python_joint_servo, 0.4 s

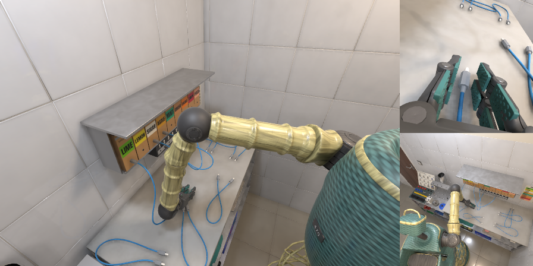R joints 107 -3 2 94 119 70 167, 650 -363 31, -31 -84 -45, -94 34 0, 29. Torso joints 781. Base. Camera 501 319 919, 10 -81 -57, -99 -10 -2
arm.servo_j([1.864, -0.061, 0.038, 1.634, 2.074, 1.225, 2.923])
arm.gripper.move(0.029)
torso.move(0.781)
base.move(0.000, 0.000, 0.000)

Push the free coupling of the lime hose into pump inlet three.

arm.servo_j([1.864, -0.062, 0.039, 1.635, 2.075, 1.226, 2.924])
arm.gripper.move(0.002)
